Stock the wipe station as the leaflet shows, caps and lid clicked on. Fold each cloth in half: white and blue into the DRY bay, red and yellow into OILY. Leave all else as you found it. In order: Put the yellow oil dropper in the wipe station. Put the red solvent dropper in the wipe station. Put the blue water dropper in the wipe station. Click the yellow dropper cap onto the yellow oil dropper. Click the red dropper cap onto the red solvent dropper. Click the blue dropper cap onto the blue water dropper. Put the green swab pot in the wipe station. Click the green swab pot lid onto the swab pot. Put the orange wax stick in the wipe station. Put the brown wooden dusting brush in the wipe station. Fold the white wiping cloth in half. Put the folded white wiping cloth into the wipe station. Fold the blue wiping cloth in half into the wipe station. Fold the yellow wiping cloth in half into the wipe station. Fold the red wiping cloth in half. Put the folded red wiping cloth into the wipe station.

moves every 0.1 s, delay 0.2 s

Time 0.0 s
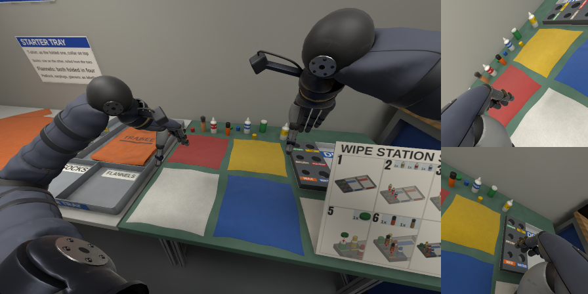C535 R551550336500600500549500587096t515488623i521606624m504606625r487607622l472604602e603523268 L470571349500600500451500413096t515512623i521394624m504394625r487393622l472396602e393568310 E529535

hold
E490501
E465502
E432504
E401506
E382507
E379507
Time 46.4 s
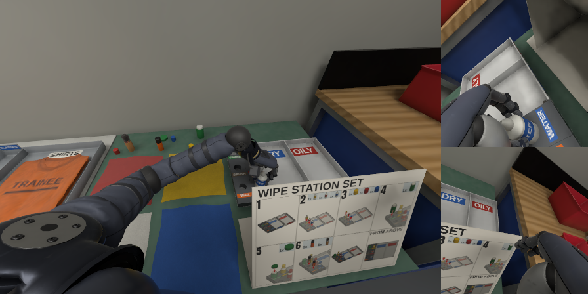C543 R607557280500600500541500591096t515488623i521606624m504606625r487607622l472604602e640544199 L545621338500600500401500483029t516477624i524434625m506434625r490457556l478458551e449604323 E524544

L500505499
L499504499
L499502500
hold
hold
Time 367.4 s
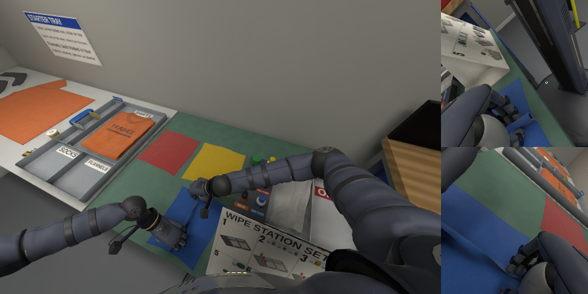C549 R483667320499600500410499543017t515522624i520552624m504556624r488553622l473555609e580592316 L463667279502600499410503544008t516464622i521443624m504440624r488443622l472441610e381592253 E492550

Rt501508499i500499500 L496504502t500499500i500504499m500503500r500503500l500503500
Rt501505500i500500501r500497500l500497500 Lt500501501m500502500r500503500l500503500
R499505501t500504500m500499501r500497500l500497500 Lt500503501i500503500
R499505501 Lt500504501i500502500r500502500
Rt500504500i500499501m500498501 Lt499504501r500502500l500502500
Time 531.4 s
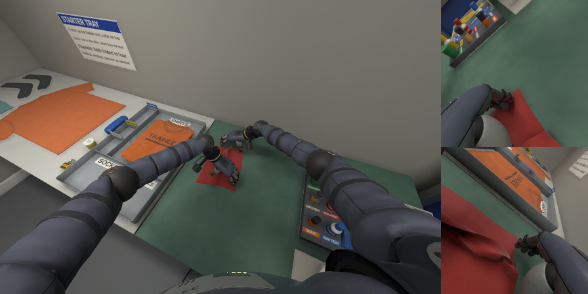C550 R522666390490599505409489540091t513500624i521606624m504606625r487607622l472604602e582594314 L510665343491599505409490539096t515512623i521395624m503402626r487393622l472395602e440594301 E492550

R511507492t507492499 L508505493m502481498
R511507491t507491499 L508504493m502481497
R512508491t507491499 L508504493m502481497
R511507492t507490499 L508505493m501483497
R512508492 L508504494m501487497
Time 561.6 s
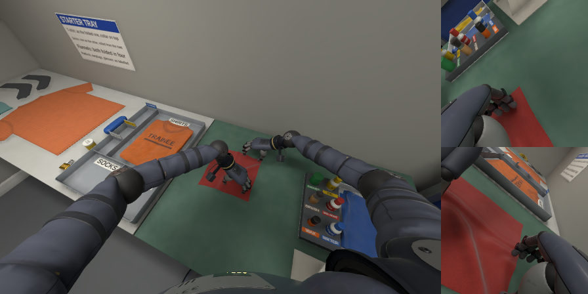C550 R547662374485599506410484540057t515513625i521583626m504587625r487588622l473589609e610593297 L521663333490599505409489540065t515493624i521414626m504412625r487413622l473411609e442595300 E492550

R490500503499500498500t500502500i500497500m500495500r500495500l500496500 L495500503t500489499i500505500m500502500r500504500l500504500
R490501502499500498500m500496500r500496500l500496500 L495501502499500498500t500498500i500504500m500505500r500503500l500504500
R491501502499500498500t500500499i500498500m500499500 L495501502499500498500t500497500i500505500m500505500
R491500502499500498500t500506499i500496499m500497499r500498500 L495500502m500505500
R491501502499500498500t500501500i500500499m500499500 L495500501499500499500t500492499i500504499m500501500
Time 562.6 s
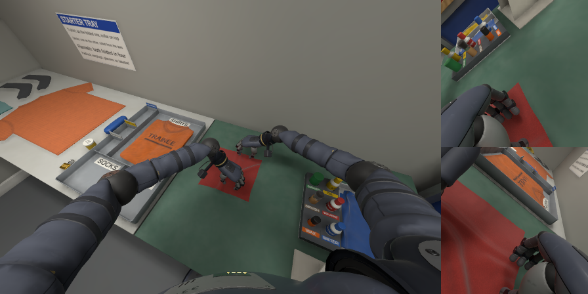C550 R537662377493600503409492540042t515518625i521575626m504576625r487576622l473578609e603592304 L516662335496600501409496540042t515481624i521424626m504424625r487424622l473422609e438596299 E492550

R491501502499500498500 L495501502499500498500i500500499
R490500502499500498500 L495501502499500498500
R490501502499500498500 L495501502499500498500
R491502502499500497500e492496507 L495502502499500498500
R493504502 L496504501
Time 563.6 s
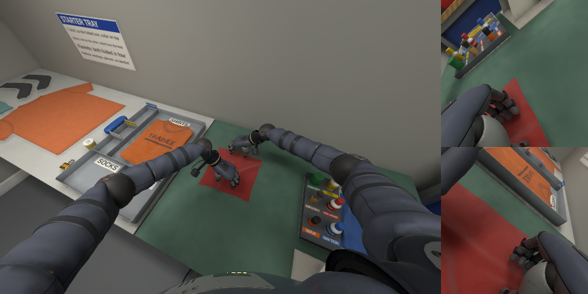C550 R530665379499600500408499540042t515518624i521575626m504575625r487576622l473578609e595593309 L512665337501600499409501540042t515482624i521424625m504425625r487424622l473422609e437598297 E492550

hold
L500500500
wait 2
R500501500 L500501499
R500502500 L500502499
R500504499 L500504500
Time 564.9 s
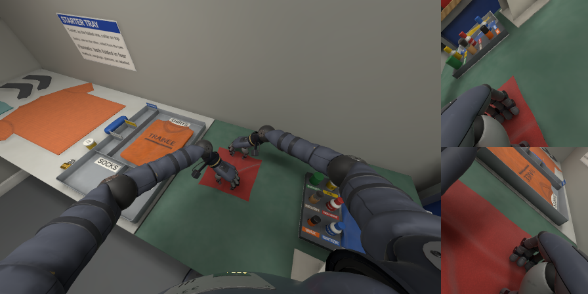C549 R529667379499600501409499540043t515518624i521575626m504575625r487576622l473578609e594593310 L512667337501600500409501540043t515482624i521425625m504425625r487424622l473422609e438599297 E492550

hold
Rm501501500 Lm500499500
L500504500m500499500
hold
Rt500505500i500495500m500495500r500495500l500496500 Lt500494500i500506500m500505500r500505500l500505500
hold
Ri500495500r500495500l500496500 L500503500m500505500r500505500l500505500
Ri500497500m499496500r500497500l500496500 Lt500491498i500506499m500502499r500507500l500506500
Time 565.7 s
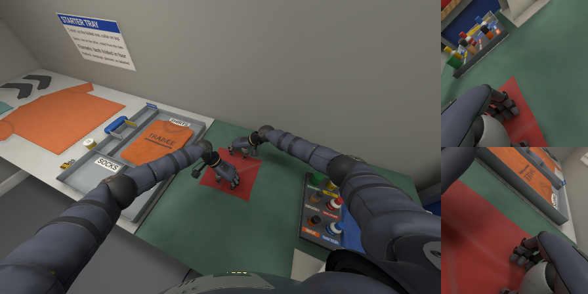C549 R529667379499600501409499540042t515518624i521575626m505575625r487575622l473577609e594593310 L512667337501600500408501540042t515482625i521425626m504425626r487424622l473423609e437599297 E492550

R500504500t500501500i500499500m499500500r500497500 Lt501480496i500510498m500504499r500507500l500506500
Rt501512498i500494499m500497499r500495500l500494500 Lt502475493i500513496m500505498l500505500
Rt502523495i499489497m500495498r500495500l500495500 L499503501t502484496i500510498m500504499l500503500
Rt502527493i499487496m500493498 L498503501t501496499m500503500r500503500l500503500
Rt502521495i500491498r500497500l500497500 Lt499505503i500499501m500501501l500503500
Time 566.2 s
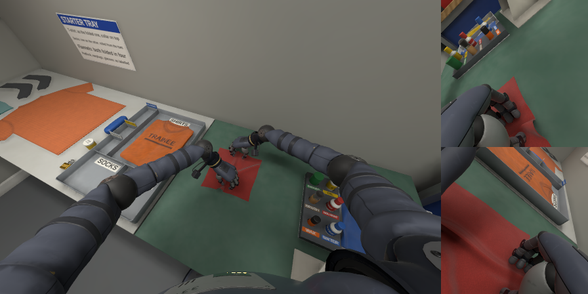C549 R529667379499600500409499540034t515520624i521568625m504570625r487567622l472569609e594593309 L512667337501600499409501540011t516461621i521437624m504433624r487435622l473432609e437599297 E492550

Rt501506499m500496500r500496500l500496500 L498503501t499508503r500503500l500503500
R500503500t499495503i500500502r500495500l500495500 Li500498501r500503500l500503500
Rt499492503i500501501m500499501l500496500 Lt500505501m500502500
R501504500t499493503m500499501r500496500l500496500 L499504501t500504501i500498501l500502500
Rt499495502i500502501m500498501r500497500l500497500 Lt500504501
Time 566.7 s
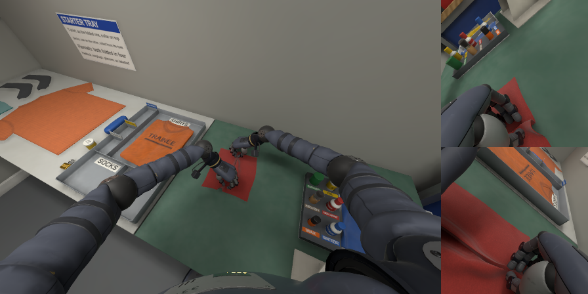C549 R529667379499600501408498540006t516539621i521557623m504563624r487561622l472563609e593594309 L512667337502600499409502541014t516465623i521439624m504433625r487439622l472437609e438599297 E492550

R502505500t499495502m500499501r500497500 Li500497501m500501501
Rt499494502l500498500 Lt500504501
Rr500498500 L499505501
Ri500502501
Rm500499501l500499500 Lt499504501
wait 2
Ri500501501r500499500l500499500
Rm500499500
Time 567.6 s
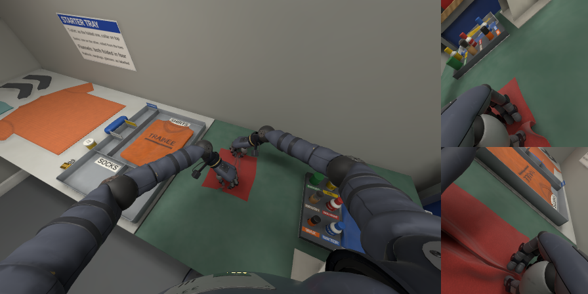C549 R529667379498600501408498540010t516535623i521558625m504562625r487555622l472557609e593594310 L513667337502600500409502541016t516468623i521439624m504434625r488440622l472438609e438599297 E492550

Rt499500500i500498500m500497500 L498505502t500497500i500501500m500502500
Rt500508498i500495499m501495499r500499500 L497505502t501487497i500506499m500505499
R503505499t501515495i500491497m501493498l500499500 L496505502t502478492i500511497m500508498r500501500
R502505499i500491497 L495505503t502477490i499513495m500509497l500501500
Rt501509497m500495499r500498500l500498500 Li499510496m500509497r500503500l500502500
R502506499t501506498i500492498m500497499 L495504502t502490496m500507499l500503500
Rt500504499i500493498 L495504502t502493497i500509497
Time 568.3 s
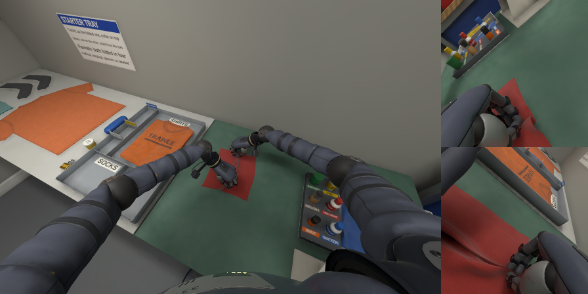C549 R529667379498600501409498540001t516541621i521556625m504558624r487554622l472556609e593594309 L512667337502600499409502541000t516450618i520443623m504442622r488441622l472439609e437599297 E492550

R502505499t500503499i500494498m500497499r500498500l501498500 L495504503t502494498i500510497r500502500l500502500
R500501501500500500500t500502500 L500501501500500500500t500512505i501497501m500496502r500501500
Lt500503503i500502500m500499501
Rt500503499i499495499 Lt501494498i500507498m500502500r500501500
Rt500504499 L500501500t502485494i499508497m500504499
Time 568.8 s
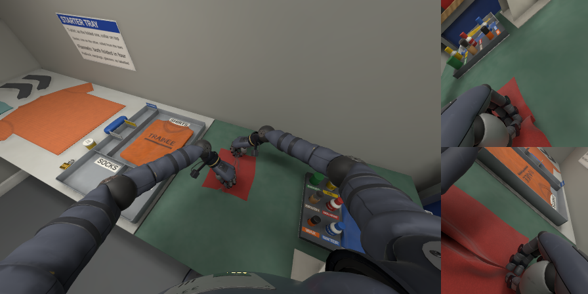C550 R529667379498600501409497540001t516540623i521555625m504556624r487551622l473553609e593594309 L512667337502600499409502540000t516456621i521442624m504442624r488444622l472442609e437599296 E492550

Ri499495499m500498500 Li499509497m500504499l500501500
Rt500503499i500496499m500499500r500499500l500499500 Lt501493497i499507498r500501500l500502500
Rt500504499m500498500 Lt500519505i500493502m500492502r500492500l500493500
Rt501510497i500493498m500496499 L500499501t500525504i501485501m500483501r500483500l499485500
R500502500t501512496i499491497l500499500 L500496501t500532504i500475500m500480501r500479500l500477500
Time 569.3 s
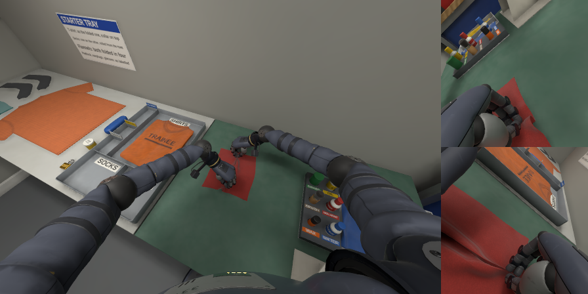C550 R529667379498600501409498540001t515539623i521554625m504556625r487551622l473553609e594594309 L512667337502600499409502541000t515453621i520443624m504444624r487444622l472442609e437599297 E492550

Rt501513495m500496498r500499500 L501494500t500526501i500468498m500479500r500484500l500481500
Ri499491496m500495498r500498500l500499500 L500493500i500483499r500489500l501488500
Rl500499500 L500493501i500496501r500492500l501494500
R501502500 L500494502i500505501l501496500
R501501500 L501495501500500501500
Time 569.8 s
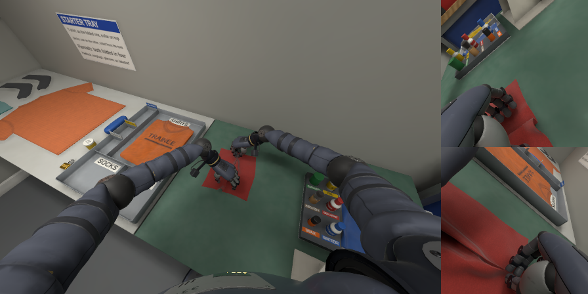C550 R529667379498600501409498540000t515539623i521554625m504555625r487549622l473551609e594594309 L512664337502600499409502540058t515488624i521413624m504418625r487420622l472417610e436598297 E492550

R501500500 L501496501i500502500
R501499500
R501497500 L500499500
R501495499
R500494499
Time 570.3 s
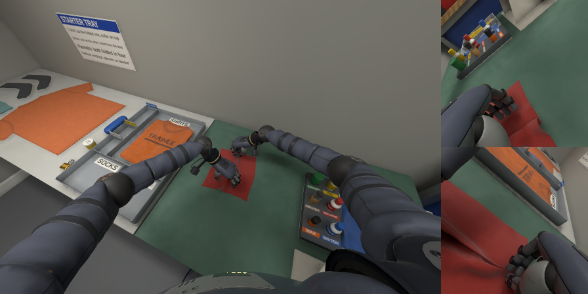C550 R529667379498600501409498540000t515539623i521554625m504555625r487549622l473551609e594594309 L512662337501600499409501540057t515489624i521417625m504417625r487417622l473414610e436597298 E492550

R500494500
R500493500
R500492500
R500492500
R500492500
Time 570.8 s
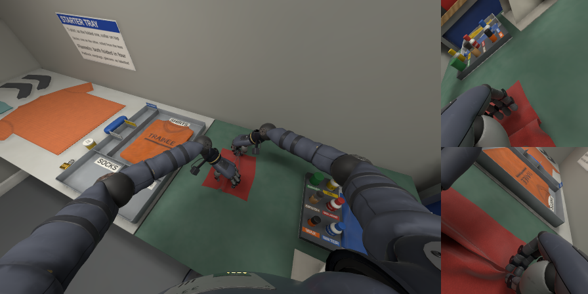C550 R529663379498600501409498540000t515539623i521554625m504555625r487549622l473551609e596592309 L512662337501600499409501540057t515489624i521417625m504417625r487417622l473414610e436597297 E492550

R500492500
R500492500
R500493500
R500495500
R500496499
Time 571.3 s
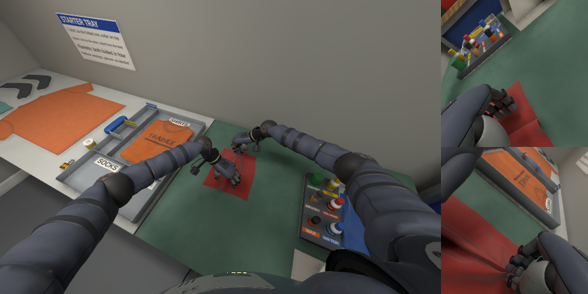C550 R529659379498600501409498540000t515539623i521554625m504555625r487549622l473551609e597590309 L512662337501600499409501540057t515489624i521417625m504417625r487417622l473414610e436597298 E492550

hold
R500499500
hold
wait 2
R499499499
R499497499
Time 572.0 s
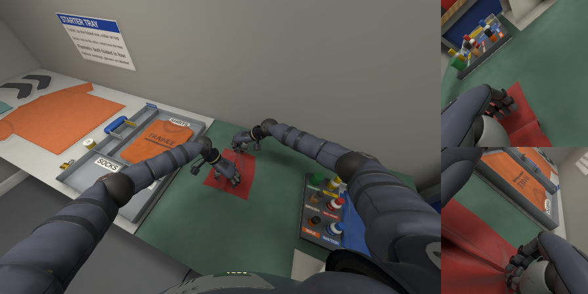C550 R529657379498600501409498540000t515539623i521554625m504555625r487549622l473551609e598590309 L512662337501600499409501540057t515489624i521417625m504417625r487417622l473414610e436597298 E492550

R499495499
R499494499
R499492498
R499491498
R499491498
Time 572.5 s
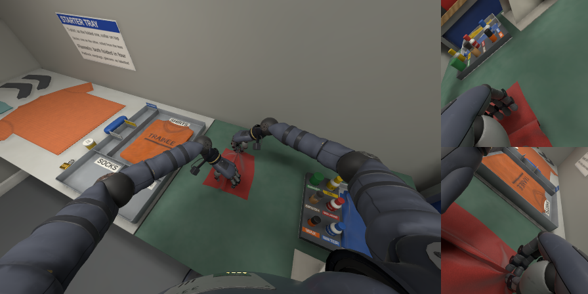C550 R529655378498600501409498540000t515539623i521554625m504555625r487549622l473551609e599589309 L512662337501600499409501540057t515489624i521417625m504417625r487417622l473414610e436597298 E492550

R498490498
R498490498
R498490497499500499500
R499491498
R498491498
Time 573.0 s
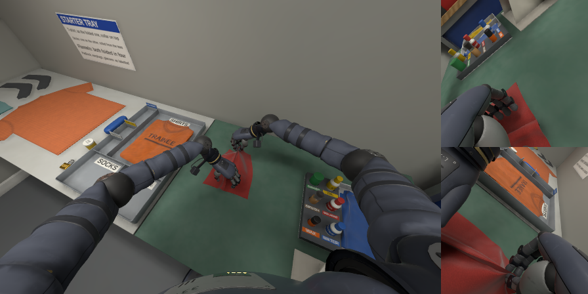C550 R528650377498600501409498540000t515539623i521554625m504555625r487549622l473551609e601586309 L512662337501600499409501540057t515489624i521417625m504417625r487417622l473414610e436597298 E492550

R499492498
R499493498
R499493499e502494502
R499494499
R499496499
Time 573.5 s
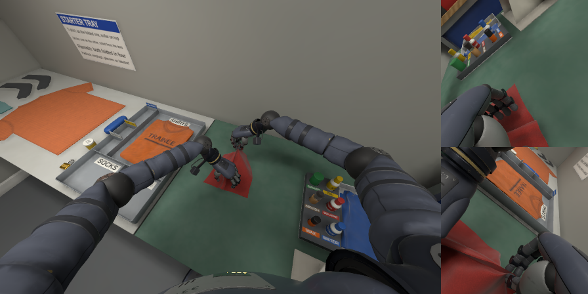C550 R527646376499600501409499540000t515539623i521554625m504555625r487549622l473551609e602584310 L512662337501600499409501540057t515489624i521417625m504417625r487417622l473414610e436597298 E492550

R499497499
hold
R500499499
hold
hold
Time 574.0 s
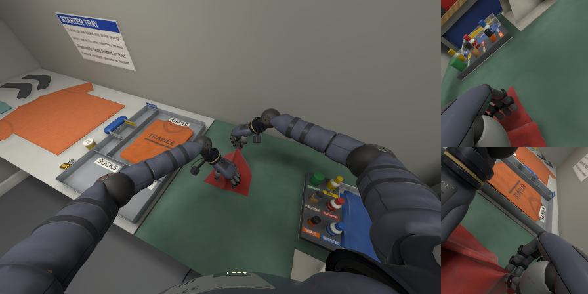C550 R527644376499600501409499540000t515539623i521554625m504555625r487549622l473551609e602583310 L512662337501600499409501540057t515489624i521417625m504417625r487417622l473414610e436597298 E492550

hold
L499500501t500504500i500496500m500496500r500496500l500496500
L497500502t500513500i500488500m500487500r500487500l500489497
L496499503501500501500t500518500i500484501m500481500r500480500l499485494
L495499504t500516500
L496499504501500501500m500491500
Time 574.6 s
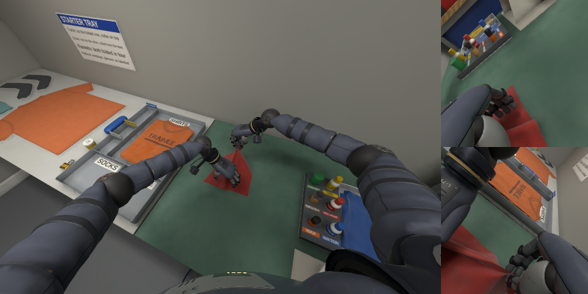C550 R527644376499600500409499540000t515539623i521554625m504555625r487549622l473551609e602583310 L511662338500600500409500540079t515500625i521405626m504406625r487405622l472405607e435597298 E492550

L496500504i500497499
L496500504500500501500
L495499504500500502500
L495499504501500502500
L495500504
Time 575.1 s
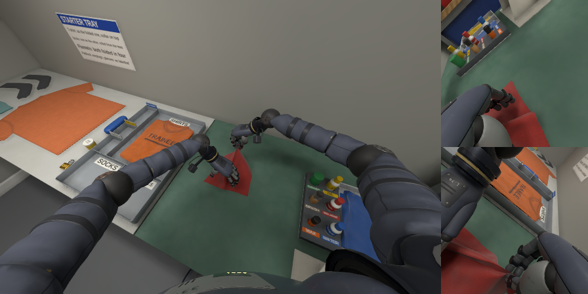C550 R527644376499600500409499540000t515539623i521554625m504555625r487549622l473551609e602583310 L508662341498600501409498541096t515509624i521398625m504397625r487397622l472398603e435596298 E492550

L496500504501500501500
L496500503
L496502503500500501500
L496503503500500501500
L498504502
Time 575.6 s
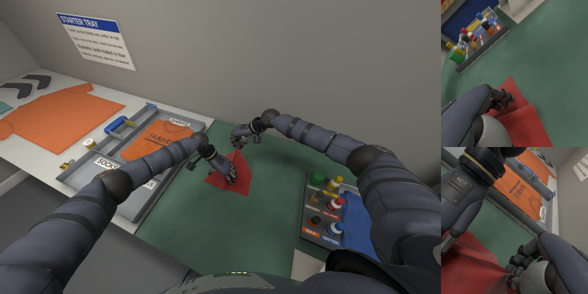C550 R527644376499600500409499540000t515539623i521554625m504555625r487549622l473551609e602583310 L506662343496600502409496540096t515509624i521398625m504397625r487397622l472398603e435595299 E492550

L499506501
L500506499
L500505499
L500504500
L500503500
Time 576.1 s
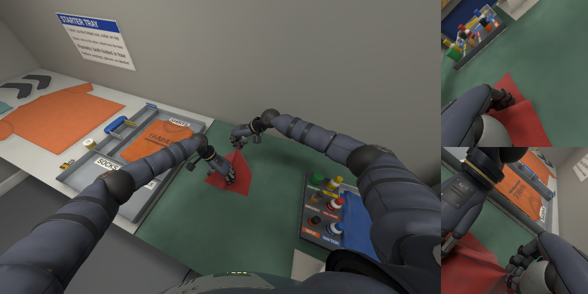C550 R527644376499600500409499540000t515539623i521554625m504555625r487549622l473551609e602583310 L505665343495600502409495540096t515509624i521398625m504397625r487397622l472398603e436596298 E492550

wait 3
L500500500
L500501500
L500502500
L500503500
hold
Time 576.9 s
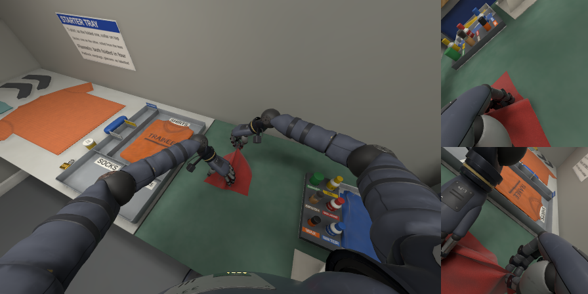C550 R527644376499600501409499540000t515539623i521554625m504555625r487549622l473551609e602583310 L505666343496600502409495540096t515509624i521398625m504397625r487397622l472398603e437597298 E492550

L499503500
hold
hold
Lm500500501
L497503501
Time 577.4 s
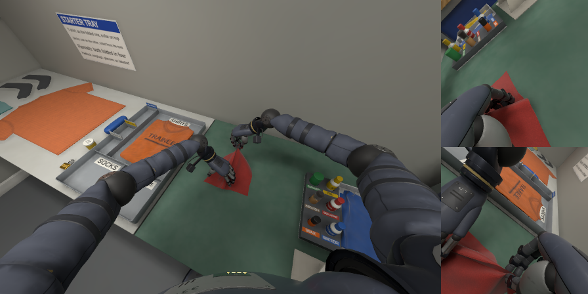C550 R527644376499600501409499540000t515539623i521554625m504555625r487549622l473551609e603583310 L505666343497600502409496540096t515509624i521397625m504397625r487397622l472398603e437597298 E492550

L495502502
L494502502
L494502502
L493502503m500504501
L492502503m500505501
L492503503m500506501
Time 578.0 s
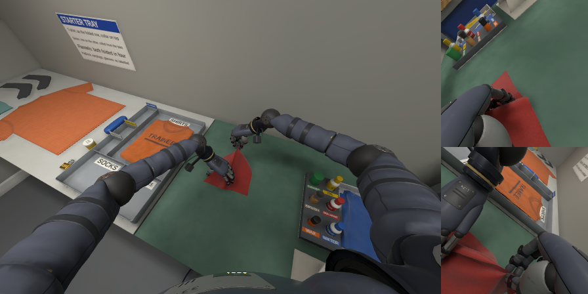C550 R527644376499600501409499540000t515539623i521554625m504555625r487549622l473551609e602583310 L503666344497600502409496541096t515509624i521397625m504393625r487396622l472398603e436597298 E492550

L492503503m500507501
L492502503m500508501
L492503503m500509501
L492503503m500509501
L492503503m500509501
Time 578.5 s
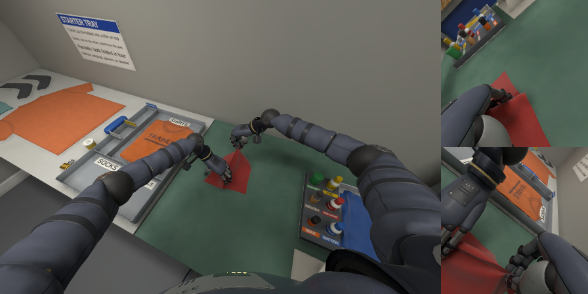C550 R527644376499600501409499540000t515539623i521554625m504555625r487549622l473551609e602583310 L501666345497600502409496541096t515509624i521397625m504394625r487396622l472398603e435596298 E492550

L493503503m500509501
L494503502m500509501
Lm500510501
hold
hold
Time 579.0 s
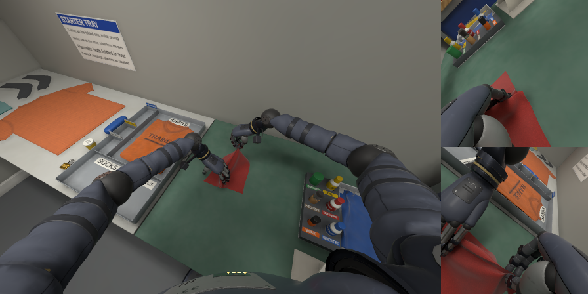C550 R527644376499600501409499540000t515539623i521554625m504555625r487549622l473551609e602583310 L499666346497600502409496541096t515509624i521397625m504396625r487396622l472398603e435596298 E492550

hold
L498503501m500508502
L499503500501499503500
L501503499501499504500
L503504498501500504500m500507501
L505504497501500504500
L506505497501500503500m500503501
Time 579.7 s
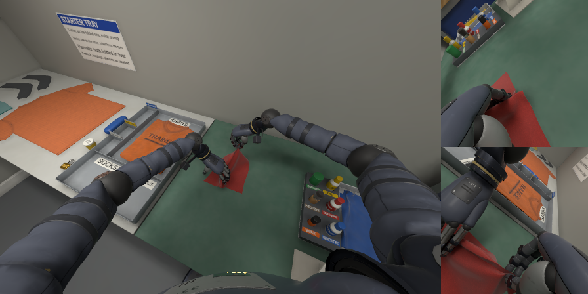C549 R527644376499600501409499540000t515539623i521554625m504555625r487549622l473551609e602583310 L500666346495600502409494540095t515509624i521397625m504401626r487396622l472398603e435596299 E492550

L507505496m500499501
L507505496m500495501
L508504495m500490501
L510504495m500485500
L511504494m499482500
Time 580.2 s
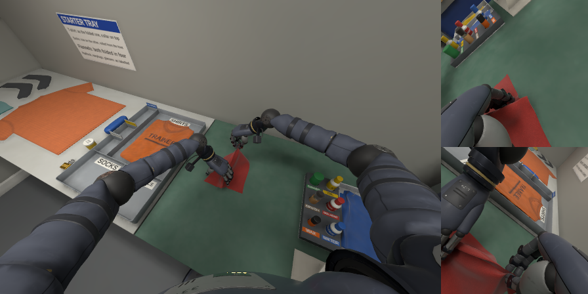C550 R527644376499600501409499540000t515539623i521554625m504555625r487549622l473551609e603583310 L504666345493600504409492540089t515509624i521398625m505412626r487396622l472398603e437596299 E492550

L511504494m499479499
L511503494i500499500m499478499
L511504494m499478498
L510504495m499481497
L509504495m499482497
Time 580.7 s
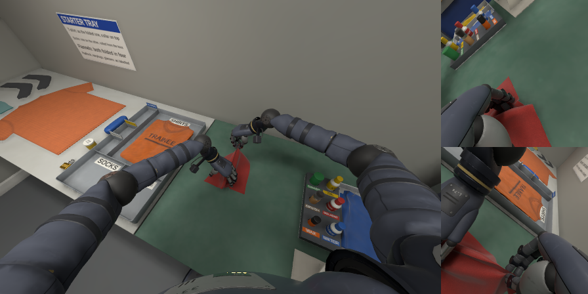C550 R527644376499600501409499540000t515539623i521554625m504555625r487549622l473551609e603583310 L508666342493600504409492540095t515509624i521397625m504402626r487396622l472398603e439597299 E492550

L509504495m500484497r500501500
L508503495m500487498
L507503496m500489498
L505503497m500493498
L504503497m500494499
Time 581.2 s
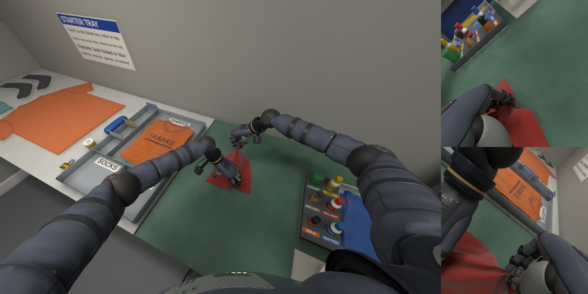C550 R527644376499600501409499540000t515539623i521554625m504555625r487549622l473551609e603583310 L512666341493600504409492540096t515509624i521397625m504391625r487396622l472398603e441597298 E492550

Li500501500m500495499
L501503498m500496499
Lm500497500
Li501501500m500498500
L500499500500500500500t500491500i500510500m500508501r500509500l501503502
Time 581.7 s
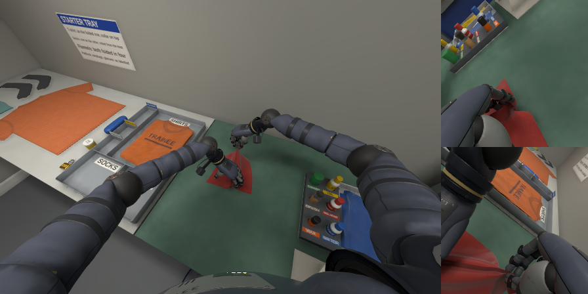C550 R527644376499600501409499540000t515539623i521554625m504555625r487549622l473551609e603583310 L513666340493600504409492540096t515509624i521397625m504392624r487396622l472398603e441598298 E492550

L500497499500500501500t500487500i500514500m500513500r500512500l501506503
L500495499t500488500i500512500m500513500r500512500
L499492499t500491500i500505500m500512500r500510500l500507503
L500491500t500498500m500506501r500506500l500508503
L503491500500501500500t500493500i500505500m500502500r500505500l500509503
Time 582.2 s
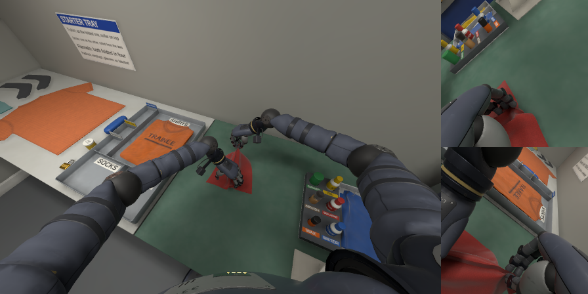C550 R527644376499600501409499540000t515539623i521554625m504555625r487549622l473551609e602583310 L513664340493600503409492540073t515496624i521411625m504405625r487409622l473404606e440597299 E492550

L506493499499502499500t500498500i500503500m500503500r500502500l500505501
L508496499498503497500t500496500i500502500m500501500r500503500l500504500
L508497500498503496500t500491500i500504500m500505500r500504500l500503500
L509498499498503497500t500499500i500501500m501500500r500499500l500499500
L508498499499503497500t500503500i500499500m500503500l500500501
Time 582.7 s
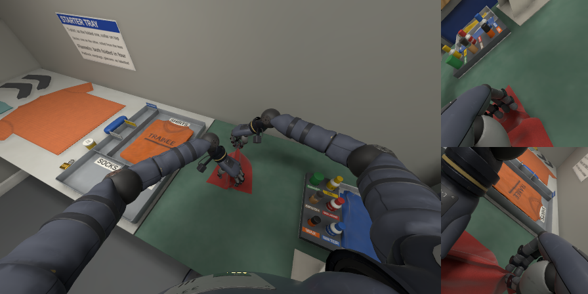C550 R527644376499600501409499540000t515539623i521554625m504555625r487549622l473551609e602583310 L516661339495600502410495543063t515491624i521415625m504411625r487415622l472414609e442596299 E492550

L507499499499503497500m500502500l500499500
L506499500499502498500l500499500
L505499500499502499500t500501500
L502499500
hold
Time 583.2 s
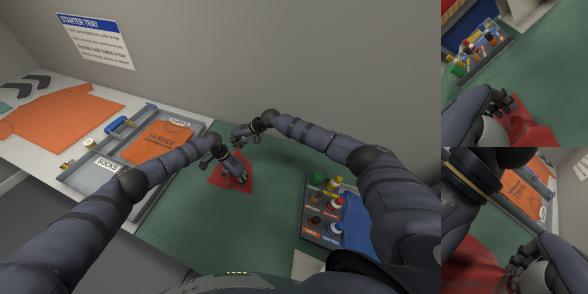C550 R527644376499600500409499540000t515539623i521554625m504555625r487549622l473551609e602583310 L520660339500600500412500548063t515492624i521414625m504414625r487414622l472413609e447596300 E492550

hold
L500500500
hold
L501500500501499500500t500509500i500492500m500492500r500492500l501495498
L503500500501498501500t500515500i500483500m500483500r500483500l500488496
L504501500501498503500t500518499i500485500m500481500r500481500l500488495
